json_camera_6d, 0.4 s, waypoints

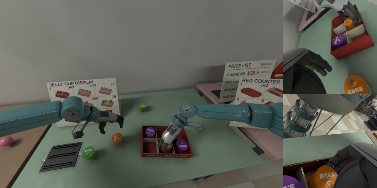R 135 267 500, 0 77 64, -82 37 -44, 50, tips 16 13 125, 21 78 125, 4 78 126. L -152 182 495, -1 77 64, -90 27 -35, 75, tips 15 -2 124, 21 -92 125, 4 -92 125. Base. Camera 1385, 0 -77 -64
{"right": {"position": [0.135, 0.267, 0.500], "rotation": [0.575, 0.523, -0.630, -0.818, 0.367, -0.442], "gripper": 0.050, "thumb": [0.016, 0.013, 0.125], "index": [0.021, 0.078, 0.125], "middle": [0.004, 0.078, 0.126]}, "left": {"position": [-0.152, 0.182, 0.495], "rotation": [0.441, 0.575, -0.689, -0.897, 0.272, -0.348], "gripper": 0.075, "thumb": [0.015, -0.002, 0.124], "index": [0.021, -0.092, 0.125], "middle": [0.004, -0.092, 0.125]}, "base": [0.000, 0.000, 0.000]}

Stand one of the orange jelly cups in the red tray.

{"right": {"position": [0.136, 0.263, 0.498], "rotation": [0.574, 0.522, -0.630, -0.819, 0.367, -0.441], "gripper": 0.070, "thumb": [0.015, 0.003, 0.125], "index": [0.021, 0.090, 0.126], "middle": [0.004, 0.090, 0.126]}, "left": {"position": [-0.138, 0.217, 0.506], "rotation": [0.501, 0.552, -0.667, -0.866, 0.315, -0.389], "gripper": 0.075, "thumb": [0.016, -0.002, 0.124], "index": [0.021, -0.092, 0.125], "middle": [0.004, -0.092, 0.125]}, "base": [0.000, 0.000, 0.000]}
